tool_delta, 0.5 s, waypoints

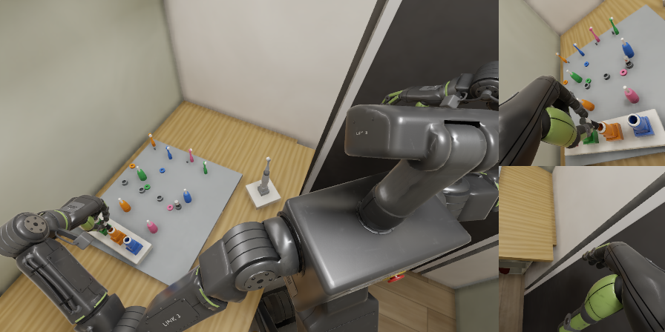R 459 497 536, 0 100 1, -57 0 82, 96, tips 15 -12 123, 21 106 124, 4 106 125, -13 107 122, -28 104 102. L -372 670 279, -1 100 4, -21 4 -98, 1, tips 15 -35 124, 16 -58 125, 7 -45 66, -10 -42 58, -21 -41 53. Base. Camera 848, 4 81 58, 100 -5 0

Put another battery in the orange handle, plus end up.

R500501500500500501500 L500500513500500500499t501495499i501505499m500500500r500500501l500500500 B500500500
